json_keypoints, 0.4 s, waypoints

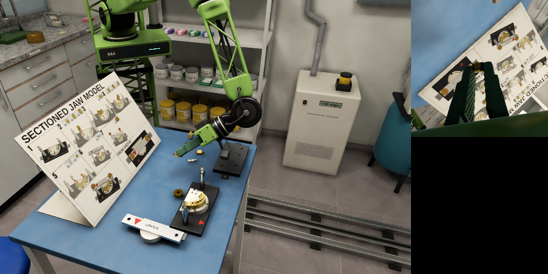R 913 49 963, -15 -83 -53, 72 -46 52, 14. Base. Camera 1601 -105 1513, -77 28 -57, 34 94 -1
{"arm": {"points": [931.3, 148.9, 1026.9, 901.2, 56.7, 954.1, 925.6, 41.1, 971.7]}, "base": [0.0, 0.0, 0.000]}

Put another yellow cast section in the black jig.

{"arm": {"points": [950.4, 149.3, 1056.4, 916.2, 55.3, 989.3, 923.4, 44.1, 1004.4]}}
